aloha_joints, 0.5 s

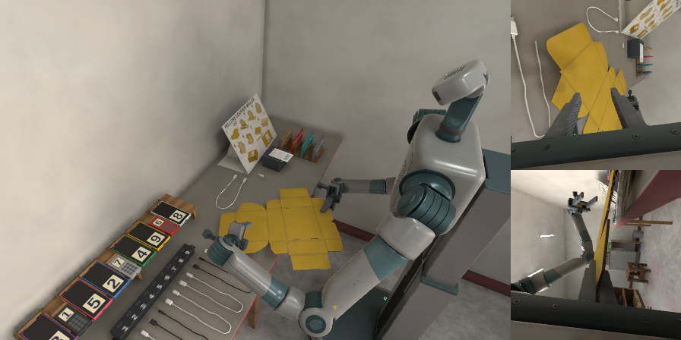R joints -12 21 -10 91 121 -79 -10, 359 -90 41, 7 98 16, -9 17 -98, 3. L joints 24 30 -2 92 85 -99 23, 587 244 140, 6 -80 -60, 3 -60 80, 60. Torso joints 844. Base. Camera 253 928 1096, 31 -70 -64, -91 -42 2
[0.416, 0.523, -0.041, 1.607, 1.480, -1.719, 0.405, 0.47, -0.203, 0.365, -0.166, 1.596, 2.116, -1.379, -0.177, 0.02, 0.844, 0.000, 0.000, 0.000]

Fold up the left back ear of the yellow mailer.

[0.092, 0.558, 0.149, 1.613, 1.868, -1.729, 0.241, 0.47, -0.199, 0.364, -0.166, 1.589, 2.119, -1.383, -0.180, 0.00, 0.844, 0.000, 0.000, 0.000]
